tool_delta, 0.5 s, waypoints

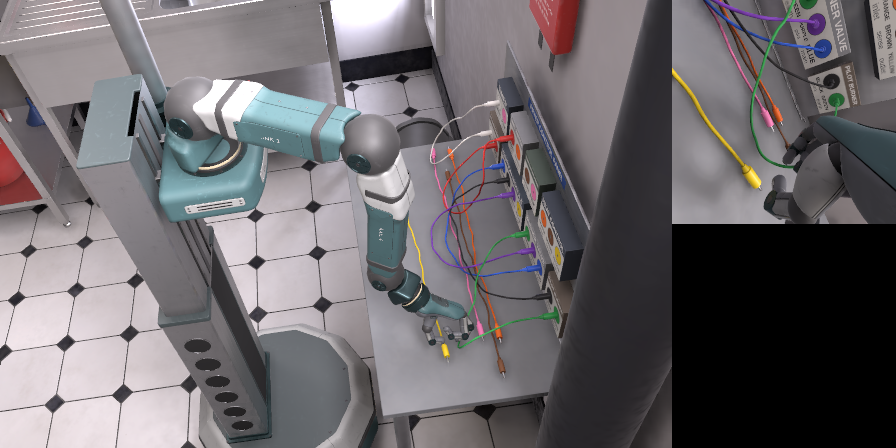R 81 1316 738, 5 90 -44, 100 -2 9, 9, tips 17 30 106, 18 64 108, 7 43 74. Camera 1359, -10 76 64, 99 13 0

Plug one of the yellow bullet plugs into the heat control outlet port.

R507491507499495494499t500500500i500500500m500500499
